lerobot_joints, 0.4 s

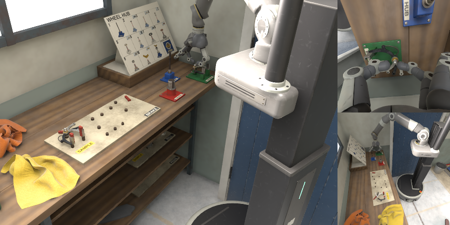R joints 18 63 -4 76 -6 47 -45, 667 -233 71, 0 0 -100, 99 14 0, 16, tips 0 -21 157, 30 121 161, 0 18 160, -30 124 157. Torso joints 913. Base. Camera -490 849 768, 66 -52 -54, -61 -80 2
{"j1.pos": 18.4, "j2.pos": 63.1, "j3.pos": -4.2, "j4.pos": 76.2, "j5.pos": -6.4, "j6.pos": 47.5, "j7.pos": -45.2, "grip.pos": 10, "thumb_x.pos": 0.0, "thumb_y.pos": -20.7, "thumb_z.pos": 157.3, "index_x.pos": 30.3, "index_y.pos": 120.8, "index_z.pos": 160.5, "middle_x.pos": 0.0, "middle_y.pos": 18.2, "middle_z.pos": 159.7, "ring_x.pos": -30.3, "ring_y.pos": 123.9, "ring_z.pos": 157.3, "t1.pos": 912.7, "forward.pos": 0.0, "left.pos": 0.0, "turn_left.pos": 0.0}

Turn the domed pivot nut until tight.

{"j1.pos": 24.9, "j2.pos": 63.7, "j3.pos": 5.8, "j4.pos": 75.4, "j5.pos": -20.2, "j6.pos": 47.9, "j7.pos": -82.3, "grip.pos": 10, "thumb_x.pos": 0.0, "thumb_y.pos": -20.8, "thumb_z.pos": 157.4, "index_x.pos": 30.3, "index_y.pos": 123.4, "index_z.pos": 157.8, "middle_x.pos": 0.0, "middle_y.pos": 18.4, "middle_z.pos": 159.6, "ring_x.pos": -30.3, "ring_y.pos": 123.9, "ring_z.pos": 157.1, "t1.pos": 912.7, "forward.pos": 0.0, "left.pos": 0.0, "turn_left.pos": 0.0}
